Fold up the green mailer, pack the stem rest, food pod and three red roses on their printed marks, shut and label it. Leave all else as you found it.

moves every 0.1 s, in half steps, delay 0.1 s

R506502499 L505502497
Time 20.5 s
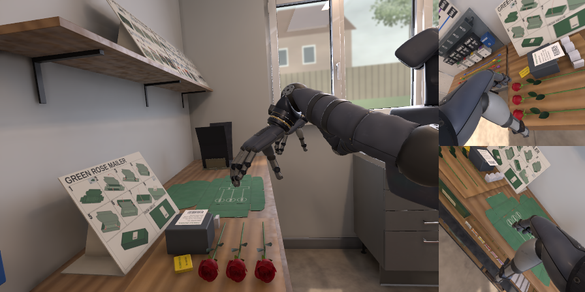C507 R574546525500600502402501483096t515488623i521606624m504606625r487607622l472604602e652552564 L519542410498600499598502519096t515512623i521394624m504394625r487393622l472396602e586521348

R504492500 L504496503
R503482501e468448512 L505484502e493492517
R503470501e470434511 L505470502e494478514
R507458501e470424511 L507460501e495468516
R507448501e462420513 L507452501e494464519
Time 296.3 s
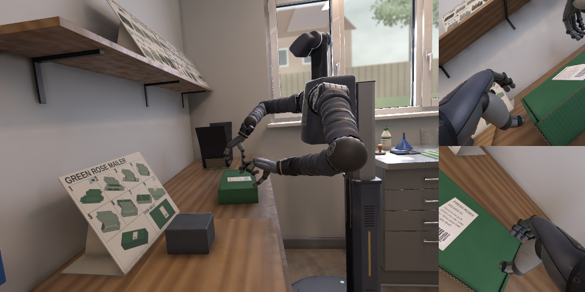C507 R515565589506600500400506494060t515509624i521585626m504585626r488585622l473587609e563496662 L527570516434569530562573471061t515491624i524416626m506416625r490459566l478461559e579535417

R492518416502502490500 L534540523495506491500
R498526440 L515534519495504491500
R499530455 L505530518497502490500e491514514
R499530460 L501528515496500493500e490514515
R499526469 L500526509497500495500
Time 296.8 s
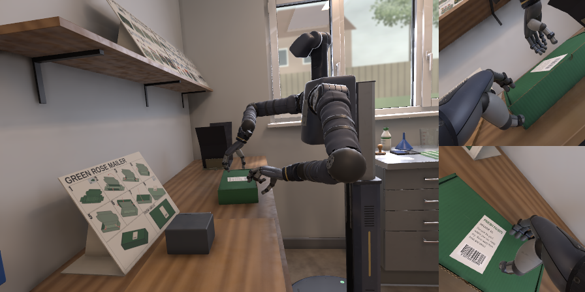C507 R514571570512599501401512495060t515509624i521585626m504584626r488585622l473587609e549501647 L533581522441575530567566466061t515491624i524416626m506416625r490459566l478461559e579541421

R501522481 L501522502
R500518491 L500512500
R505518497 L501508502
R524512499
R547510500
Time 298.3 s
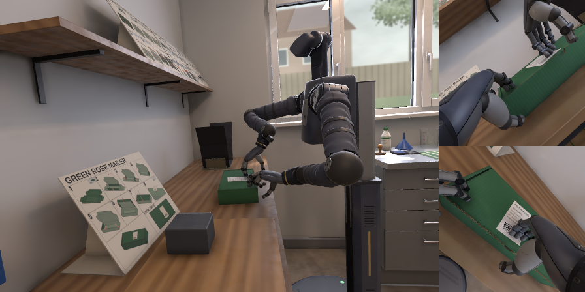C507 R535576560511599501401511495058t515509624i521581625m504583625r488585622l473587609e545508640 L533585523442576529568565466062t515491624i523415626m506414625r490459566l478461559e579543422

R439504500i500504500m499501500
R437504504i500505500m499502500
R437504506e497486499 Li501501500m500505500
R437504504i500507501m500503501e495488496
R452506494i500508501m500503501e491494487
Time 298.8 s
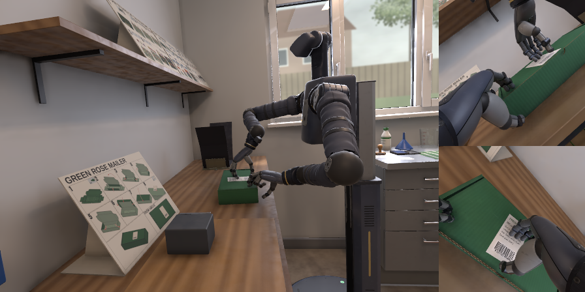C507 R519576560511599501401512495058t515509624i521581625m504583625r488585622l473587609e544505640 L533585523441576529568565466061t515491624i524416625m506415626r490459566l478461559e579543422

R471506479i500508500
R493508474i501509500m500503501 Li500500501
R517508476i501508500 Lm501506499
R538508482
R553508490i502501500
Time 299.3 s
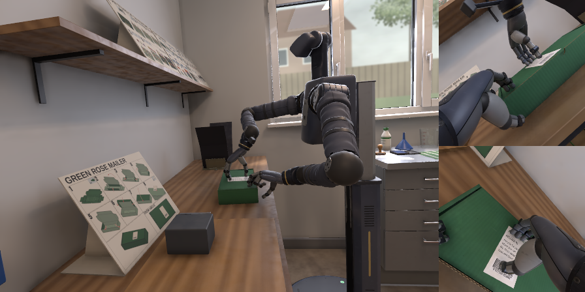C507 R518576554510599501401510496065t515509624i521591625m503587625r488585622l473587609e542507635 L533585523441576529568565466061t515491624i524416626m507415625r490459566l478461559e579543422

R562508497i501498500m501499500
R565508500i501497500m501498500e501510497
R565506500i500496500m501497500e499508498
R563506499i499495500m500497500e499512494 Lm500506499
R545504499i499495500m500497500
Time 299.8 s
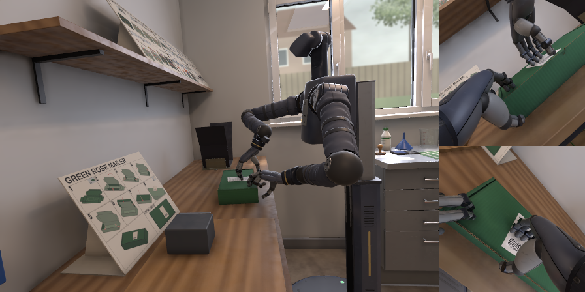C507 R533576554511599500401511495063t515509624i522588625m504586625r488585622l473587609e542510633 L533585523441576529568565466061t515491624i524416626m507415625r490459566l478461559e579543422

R521504501i499496500 Li499500500
Ri500497500
Ri500497500
R501502502
R499492507 L503488496m499506500
R497476511 L503462494
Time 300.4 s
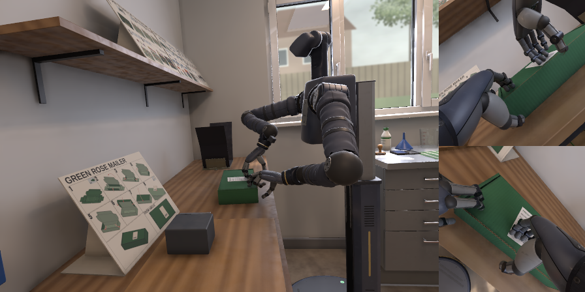C507 R537576554512599501401512495059t515509624i521583625m504584625r488585622l473587609e542510634 L533585523442576529568565466060t515491624i523416626m507416625r490459566l478461559e579542421

R494464514i500501500m500501500 L503444492m500500501
R494462519 L503442492m500496501
R490470546501500502500 L488450481501498502500i501500500m500495500
R483480579500502504500i500501500e550470582 L467462468502498504500
R479486599500502504500e570466599 L455470462503498505500
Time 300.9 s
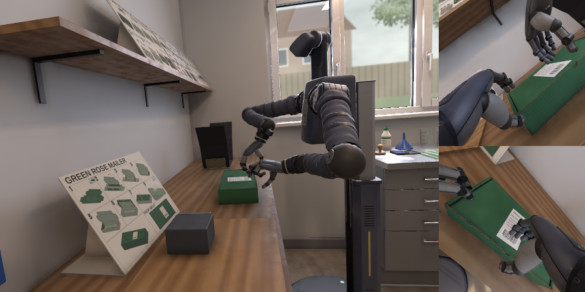C507 R535568562511599501401511496060t515509624i521583625m504584625r488585622l473587609e548503646 L532571519442576529568565466060t515491624i524416626m506417625r490459566l478461559e579533416

R477486602500502504500e583470599 L455470461504496507500
R479488601500502504500e592474590 L456470460503496505500
R480488601500502504500 L455470458501496506500
R479486599500502504500 L455470458501496506500
R478486600501502506500 L454472459503496505500
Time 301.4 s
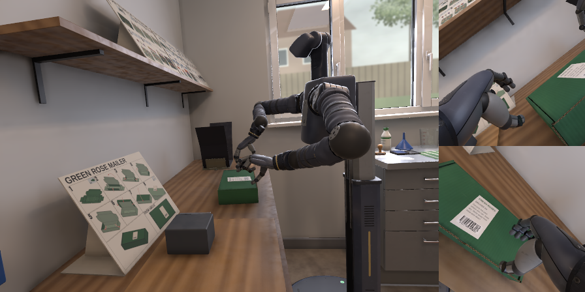C507 R528564591506600500400506497060t515509624i521584625m504584625r488585622l473587609e574496670 L519563507437572529565570470061t515491624i524416626m506416625r490459566l478461559e579519409

R477488602501502506500 L455472461503496505500
R477488602498502505500e599490538 L456472460503496505500
R479486601498502505500e591492527 L455472458503496505500
R479486599501504506500e580498519 L455472458503496505500
R486492568e550500510 L469480471503498505500
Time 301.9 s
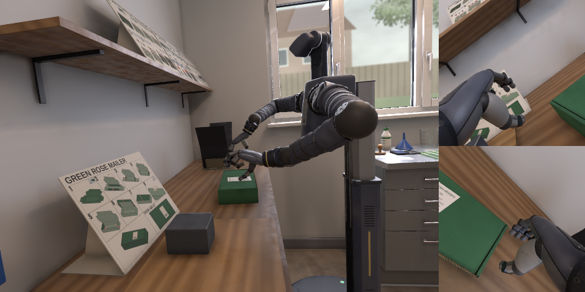C507 R521560621500600500400500500060t515509624i521584625m504584625r488585622l473587609e600494679 L505554495432567528562574474061t515491624i524416626m506416625r490459566l478461559e581507406

R494496528 L487492489
hold
hold
hold
hold
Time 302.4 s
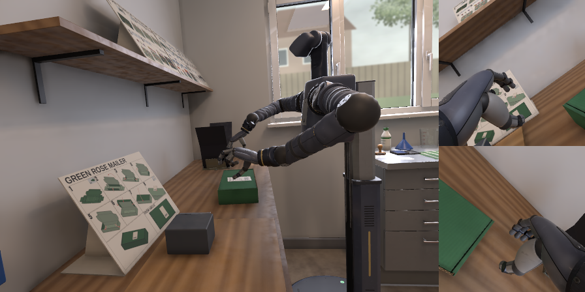C507 R520560625500600500400500500060t515509624i521584625m504584625r488585622l473587609e603494679 L503553493431566529561575475061t515491624i524416626m506416625r490459566l478461559e581506406

hold
R502502499 L504498500
hold
hold
hold
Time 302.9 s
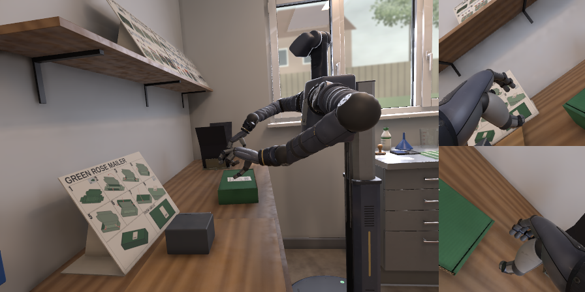C507 R520560625500600500400500500060t515509624i521584625m504584625r488585622l473587609e603494679 L504552493431566529561575475061t515491624i524416626m506416625r490459566l478461559e581505406

hold
hold
hold
hold
hold
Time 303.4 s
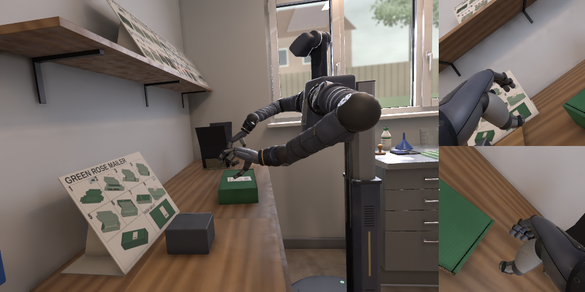C507 R520560625500600500400500500060t515509624i521584625m504584625r488585622l473587609e603494679 L504552493431566529561575475061t515491624i524416626m506416625r490459566l478461559e581505406

hold
hold
hold
hold
hold
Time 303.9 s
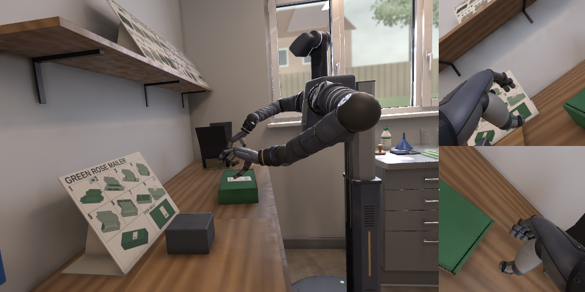C507 R520560625500600500400500500060t515509624i521584625m504584625r488585622l473587609e603494679 L504552493431566529561575475061t515491624i524416626m506416625r490459566l478461559e581505406

done
